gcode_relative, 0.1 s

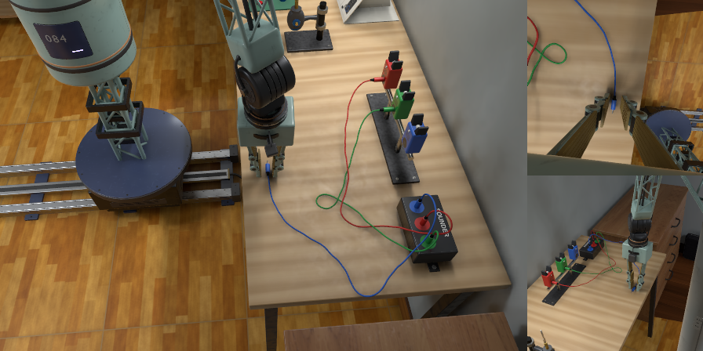R 529 544 27, -11 0 -99, -6 -100 0, 28. Camera 1164 513 920, -56 2 -82, 6 100 -2

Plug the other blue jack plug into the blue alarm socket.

G91 G1 X-0.2 Y0.1 Z-1.1
